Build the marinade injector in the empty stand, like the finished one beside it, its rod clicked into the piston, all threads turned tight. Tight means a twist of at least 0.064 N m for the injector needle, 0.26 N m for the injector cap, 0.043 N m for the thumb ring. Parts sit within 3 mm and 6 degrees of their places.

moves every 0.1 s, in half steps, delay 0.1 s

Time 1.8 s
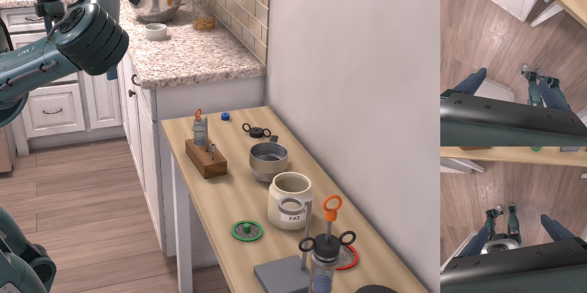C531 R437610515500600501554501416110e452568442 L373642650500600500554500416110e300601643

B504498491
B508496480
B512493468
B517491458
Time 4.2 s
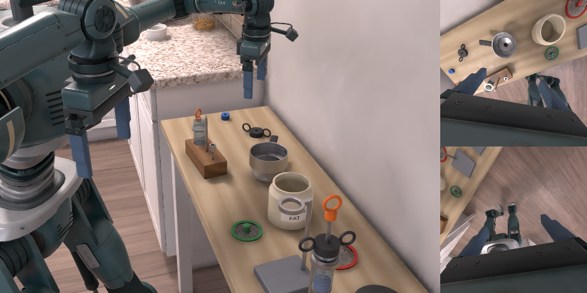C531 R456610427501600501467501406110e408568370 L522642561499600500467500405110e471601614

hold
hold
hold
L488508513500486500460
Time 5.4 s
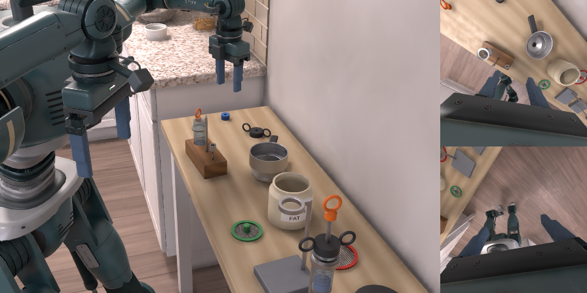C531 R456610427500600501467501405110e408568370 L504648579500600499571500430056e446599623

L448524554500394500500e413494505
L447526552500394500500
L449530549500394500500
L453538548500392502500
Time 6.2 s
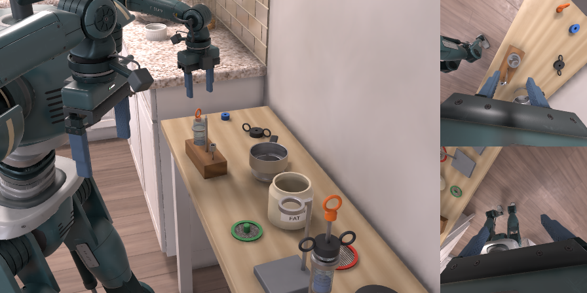C531 R456609427501600501467501405110e408568370 L484664598500600500579500561056e415596622

L497538505500490500500
L500524500
L500512500
L502504500
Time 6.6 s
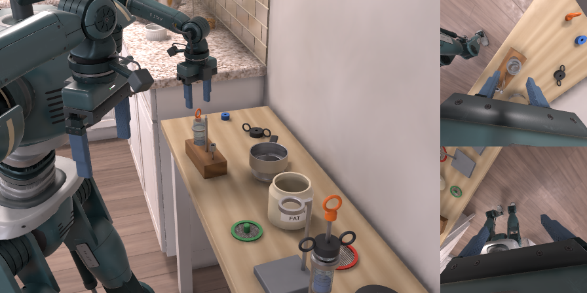C531 R456610427500600501467501405110e408568370 L483671599500600500574500568056e415595622

hold
L500500500
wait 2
L500514500
L502532500
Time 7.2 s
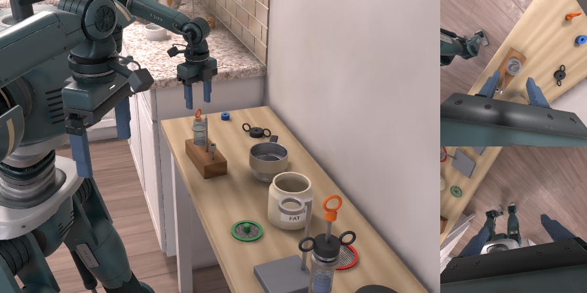C531 R456610427501600501467501405110e408568370 L483671599500600500574500568056e416595623

L502546500e515512503
L502550500e517510505
L500548500e519506504
L500544500e521500504
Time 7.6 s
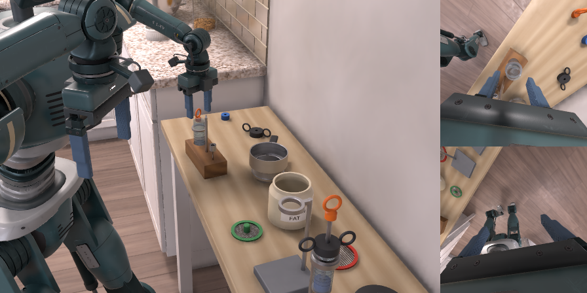C531 R456610427501600501467501405110e408568370 L484680599500600500574500568056e419597623

L500536500e515504503
L500522500
L500512500
L500506500
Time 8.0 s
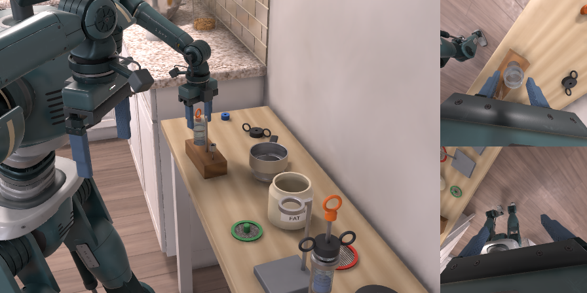C531 R456610427501600501467501405110e408568370 L484688599500600500574500567056e423597624

hold
hold
hold
L500500500500500500472
hold
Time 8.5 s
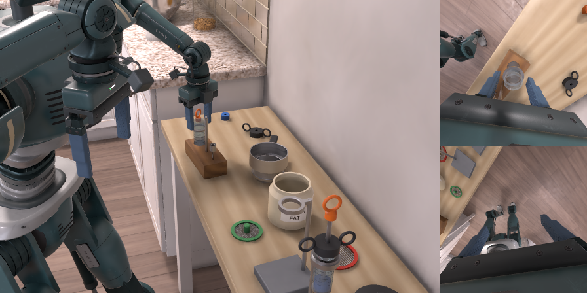C531 R456610427501600501467501405110e408568370 L484688599500600500574500568056e423597624

hold
hold
hold
hold
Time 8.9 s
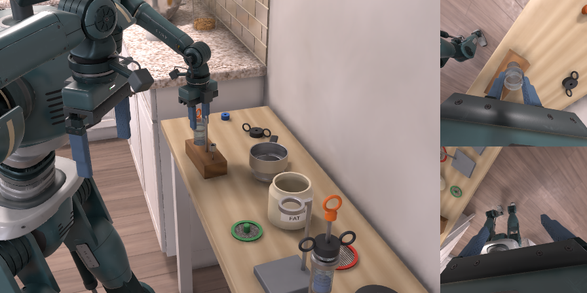C531 R456610427501600501467501405110e408568370 L484688599500600500574500568035e423597624

hold
L500500498500500500490
hold
L500500500
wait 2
L500488500
L500468500
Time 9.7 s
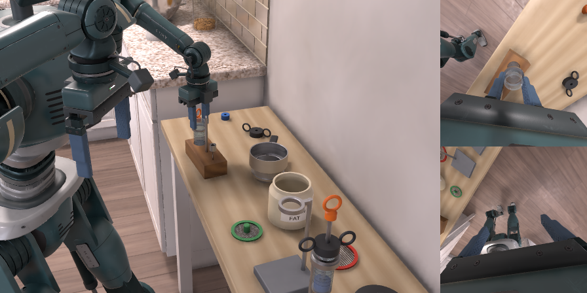C531 R456610427501600501467501405110e408568370 L484688599500600500574500567035e423597624

L498444500500498500500
L500426502500496500500e464494495
L507420505500474500500e474500495
L520426508500436500500e491504498
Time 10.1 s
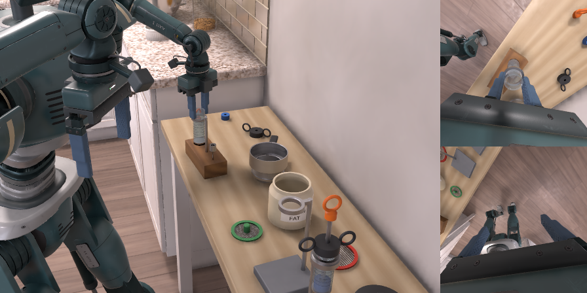C531 R456609427501600501467501405110e408568370 L484678599500600500573500569035e418596623

L532438506498408500500e511508502
L543448499498398500500e532510506
L551454490500394500500e549508508
L553460479500392500500e557506507
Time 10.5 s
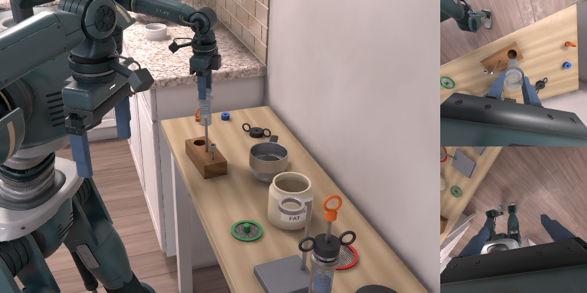C531 R456609427501600501467501405110e408568370 L490664600500600499523501597035e419597623

L549460470500392500500e556506505
L541462463500394500500e554510503
L534462454500394500500
L526466446500392500500
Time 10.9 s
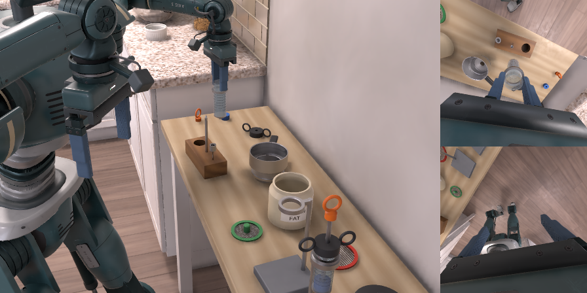C531 R456610427501600501467501405110e408568370 L500655594500600500448500585035e431599624

L510474439500392500500
L495480436500392500500
L481492439498392500500e526504497
L468506443498392500500e512508500
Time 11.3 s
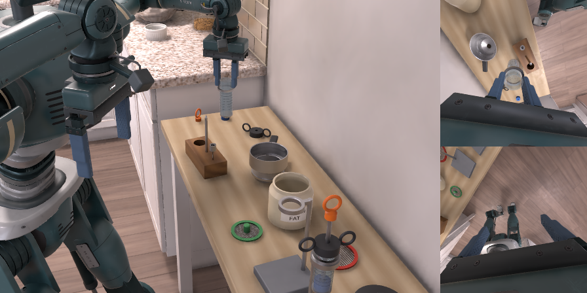C531 R456610427500600501467501405110e408568370 L503649582500600501403500523035e441599624

L464518456498410500500
L470526472500440500500
L478532484500468500500
L491532494
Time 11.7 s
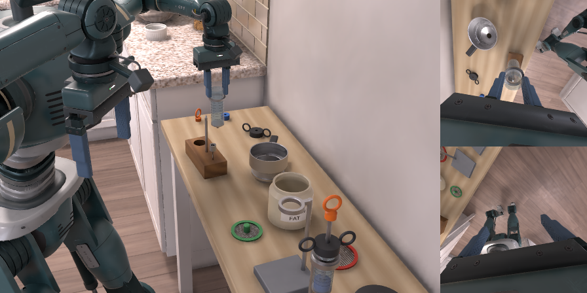C531 R456610427501600501467501405110e408568370 L497652572500600501408500462035e443599624

L498526498
L500516502
L500508500
hold
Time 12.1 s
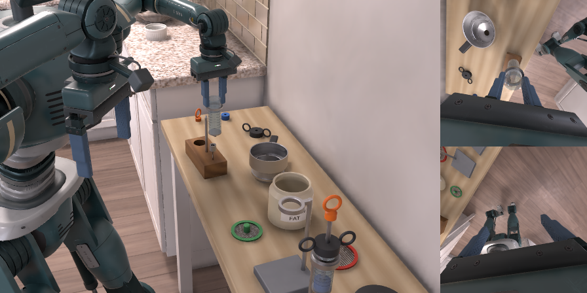C531 R456610427501600501467501405110e408568370 L496658572500600501410500457035e442599624

hold
hold
L494506511498492500500
L489516518498484500500
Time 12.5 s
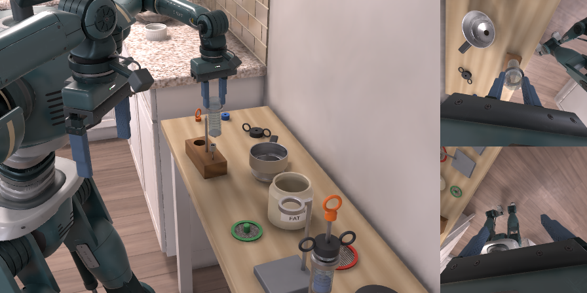C531 R456610427501600501467501405110e408568370 L496658572500600501410500457035e442599624

L491526516498486500500
L497530507
L500526502
L500522500
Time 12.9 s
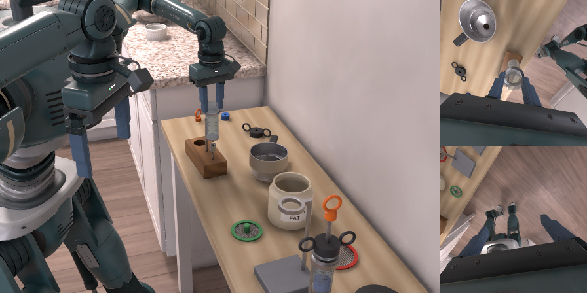C531 R456610427501600501467501405110e408568370 L494664574500600500414500450035e439598624

L500518500
L500516500
L500510500
L500506500
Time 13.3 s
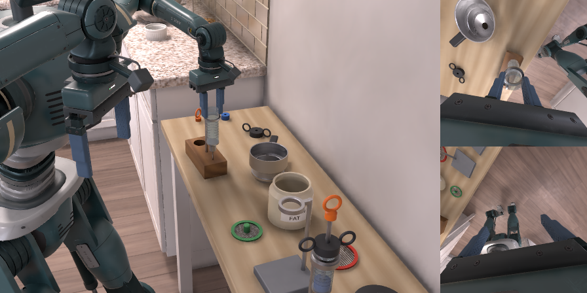C531 R456609427501600501467501405110e408568370 L494667574500600500413500450035e440597624

L500508500
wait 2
L500506500500546500500
L500506500500592500500e496502503
L500506502500612500500
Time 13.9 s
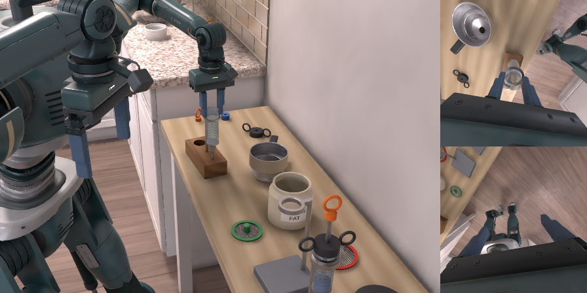C531 R456610427501600501467501405110e408568370 L494667574500600500405500470035e440597624

L500506502500614500500
L500506502500614500500
L500506500500614498500e498502500
L502506500500616498500
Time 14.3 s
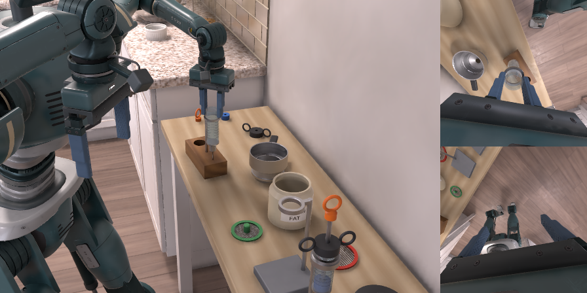C531 R456610427501600501467501405110e408568370 L494667575499600500413499549035e440597624

L502506500500616500500
L502506502500616500500
L502506500500614498500
L502506500500614498500e500504500
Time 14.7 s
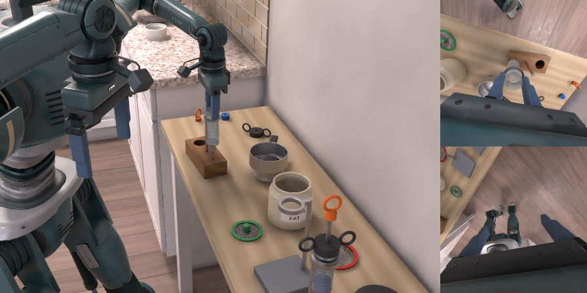C531 R456610427501600501467501405110e408568370 L494667575499600500478499597035e441597624

L502506500500616498500
L502504500500616500500
L500504498500616500500
L500506498500616500500
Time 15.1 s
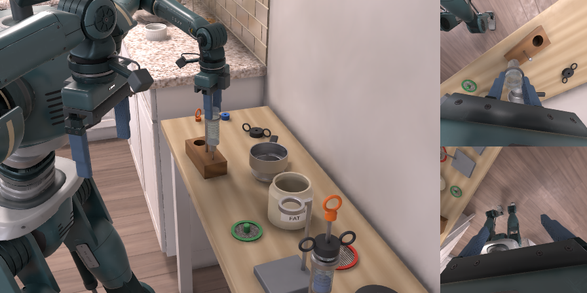C531 R456610427501600501467501405110e408568370 L495667574500600501557500582035e441597624

L500506498500614500500e498502502
L500504500500614500500
L500506500500616500500
L500506500500616498500
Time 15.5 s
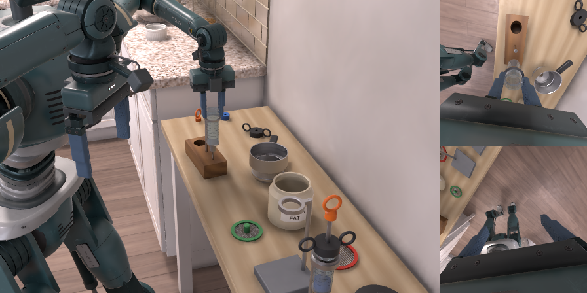C531 R456610427501600501467501405110e408568370 L494667574500600501599500514035e441597624

L500504498500616498500e496502501
L500504498500616498500
L502506500500616500500
L502504500500614500500
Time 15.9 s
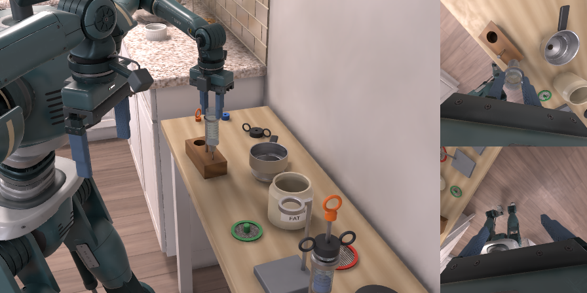C531 R456610427501600501467501405110e408568370 L494667574500600501577500436035e441596624

L500504500498614498500e496500499
L500506500498616498500
L500504498498616498500
L500504498500616498500
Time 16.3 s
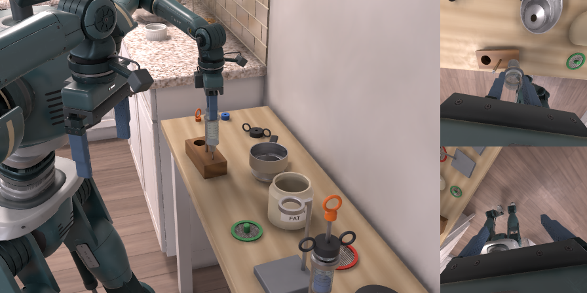C531 R456610427501600501467501405110e408568370 L494667574500600500505500400035e440596624

L500504498498608500500e498502500
L500504500498568500500
L500504500498526500500
hold
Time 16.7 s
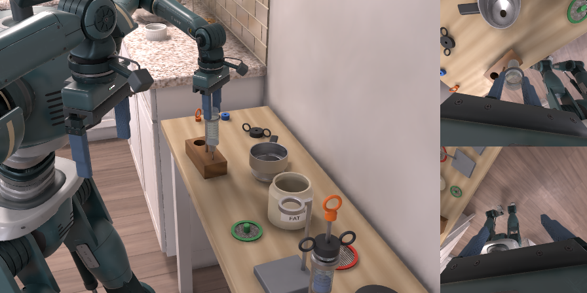C531 R456610427501600501467501405110e408568370 L494667574500600500447500415035e440596624

hold
R517514505499496496460 L500482498
R538530508498490490460 L500456498
R564548511494478479460 L502434500
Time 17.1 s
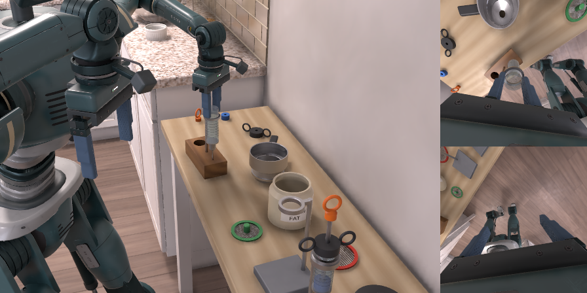C531 R458611428503600500469501405101e409569370 L494665574500600500446500416035e440596624

R583558516491464465460 L501422494
R595562523493456455460e530520498 L505424473
R598564529498452449467e523530493 L510434447500496500500
R596562531502452451500 L515446423500472500500
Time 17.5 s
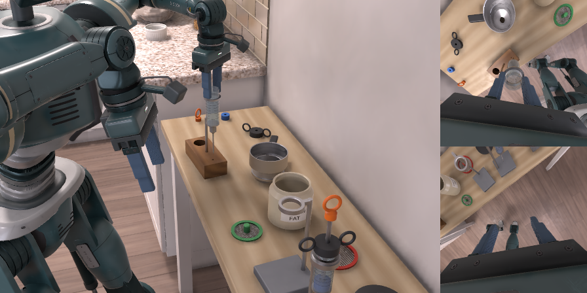C531 R476623432528596499495501400065e416572370 L495649571500600499446500416035e440596624

R590560533504454452500 L515456411500442500500
R578554531507458456500 L513466414500418500500
R566550531508462462500 L510472420498404500500
R561548530511464463500 L509476423498398500500
